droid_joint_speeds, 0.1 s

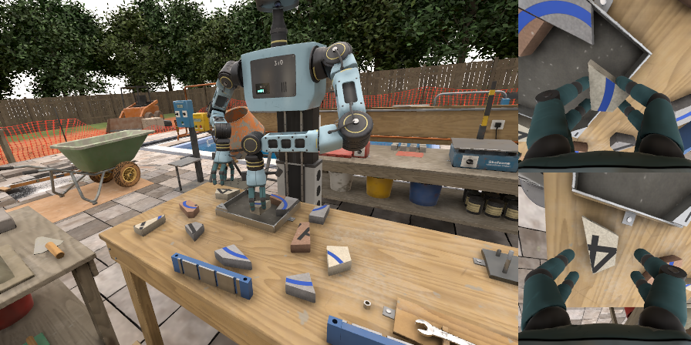R joints -36 51 -23 140 13 -76 35, 224 -218 84, 17 2 -99, 95 26 17, 80, tips 19 -48 131, 19 48 131, -19 48 131, -19 -48 131. L joints 37 27 -76 105 -138 89 106, 338 48 77, 0 -1 -100, 83 55 0, 30, tips 20 22 129, 19 -25 130, -19 -25 130, -19 27 131. Torso joints 839. Base. Camera 943 489 458, -77 -54 -33, -55 83 -7

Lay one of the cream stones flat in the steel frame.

[0.00, 0.00, 0.00, 0.00, 0.00, 0.00, 0.00, 0.28, 0.000, 0.000, 0.000, 0.000, 0.000, 0.000, 0.000, 0.000, 0.000, 0.000, 0.000, 0.000, -0.01, 0.04, 0.00, 0.03, 0.00, -0.01, -0.01, 0.86, 0.000, 0.000, 0.000, 0.000, 0.000, 0.000, 0.000, 0.000, 0.000, 0.000, 0.000, 0.000, 0.000, 0.000, 0.000, 0.00]
